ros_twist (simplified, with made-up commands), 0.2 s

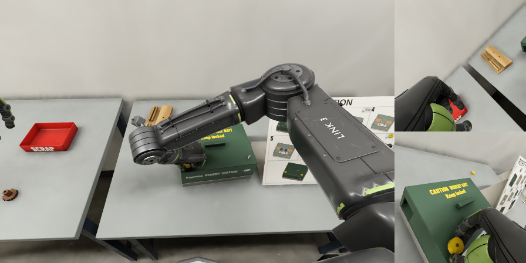R 409 -49 119, 1 0 -100, 41 -91 1, 18, tips 14 28 124, 23 63 125, 6 60 124, -10 42 57, -22 41 52. L 433 331 334, 0 1 -100, -94 34 0, 11, tips 15 -29 124, 15 -65 126, 6 -44 74, -10 -40 66, -21 -39 59. Base. Camera 98 -13 629, 64 -13 -76, -20 -98 0

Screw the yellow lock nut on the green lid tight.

right_twist: {linear: {x: -0.002, y: -0.001, z: 0.000}, angular: {x: 0.00, y: 0.02, z: 0.11}}
right_gripper: {position: 0.004}
right_thumb: {thumb_x: -0.022, thumb_y: -0.082, thumb_z: 0.023}
right_index: {index_x: 0.006, index_y: 0.048, index_z: 0.013}
right_middle: {middle_x: -0.002, middle_y: 0.031, middle_z: 0.012}
right_ring: {ring_x: 0.000, ring_y: 0.000, ring_z: 0.000}
right_little: {little_x: 0.000, little_y: 0.000, little_z: 0.000}
left_twist: {linear: {x: 0.000, y: 0.000, z: 0.000}, angular: {x: 0.00, y: 0.00, z: 0.00}}
left_gripper: {position: 0.010}
left_thumb: {thumb_x: 0.000, thumb_y: 0.000, thumb_z: 0.000}
left_index: {index_x: 0.000, index_y: 0.000, index_z: 0.000}
left_middle: {middle_x: 0.000, middle_y: 0.000, middle_z: 0.000}
left_ring: {ring_x: 0.000, ring_y: 0.000, ring_z: 0.000}
left_little: {little_x: 0.000, little_y: 0.000, little_z: 0.000}
cmd_vel: {linear: {x: 0.000, y: 0.000}, angular: {z: 0.00}}
